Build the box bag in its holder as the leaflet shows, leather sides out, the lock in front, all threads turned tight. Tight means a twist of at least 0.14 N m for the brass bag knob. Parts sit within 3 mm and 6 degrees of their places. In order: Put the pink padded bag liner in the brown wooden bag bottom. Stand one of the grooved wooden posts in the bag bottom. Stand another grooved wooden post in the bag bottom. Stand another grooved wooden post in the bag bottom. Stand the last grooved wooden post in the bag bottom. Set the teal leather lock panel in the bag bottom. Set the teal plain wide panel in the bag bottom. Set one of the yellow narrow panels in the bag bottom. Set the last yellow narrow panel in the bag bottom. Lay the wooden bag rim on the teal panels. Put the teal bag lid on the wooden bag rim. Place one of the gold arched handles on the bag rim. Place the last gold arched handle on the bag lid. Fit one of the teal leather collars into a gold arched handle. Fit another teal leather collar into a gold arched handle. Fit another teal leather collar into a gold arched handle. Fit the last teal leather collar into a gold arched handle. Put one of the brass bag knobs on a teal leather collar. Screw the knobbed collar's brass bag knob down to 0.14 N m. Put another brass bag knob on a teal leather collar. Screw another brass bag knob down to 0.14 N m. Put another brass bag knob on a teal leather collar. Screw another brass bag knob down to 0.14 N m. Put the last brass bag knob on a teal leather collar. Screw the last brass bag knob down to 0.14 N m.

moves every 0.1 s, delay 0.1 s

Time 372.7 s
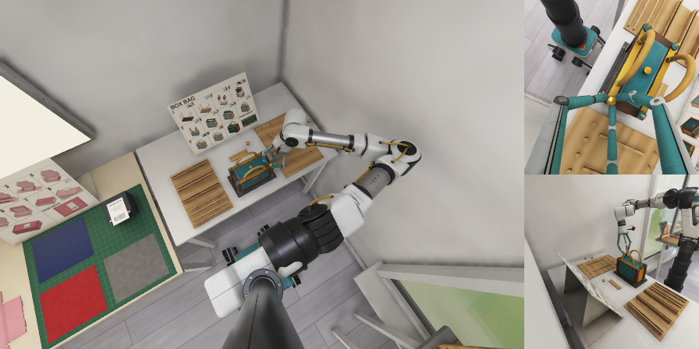C569 R514745357473595484460504592015t500486699i512507699m489508699e615668327

R499499497482564490500
R499500497482565490500i492498497m504492498
R499500497481565490500
R499500498481565490500
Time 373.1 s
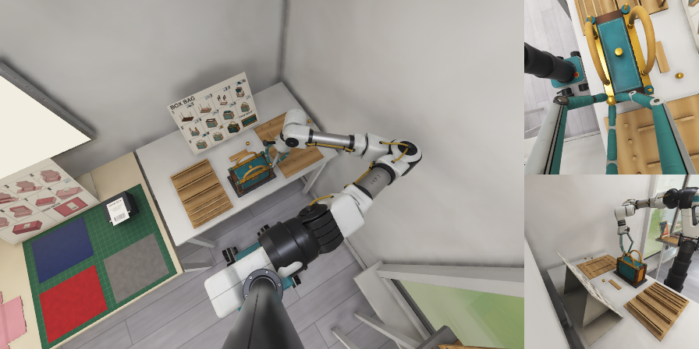C569 R514745357473595485533524591015t500485699i512507699m489507699e615668327

R499500498481564490500
R499499498482564489500
R499499498482565489500i495496499
R498499498485554491500
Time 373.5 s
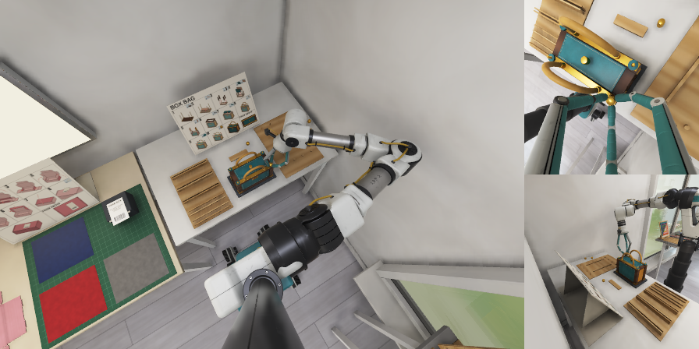C569 R514745357473595485587531538015t500485699i510507698m488507699e615667327

R499499498490534495500
hold
hold
hold
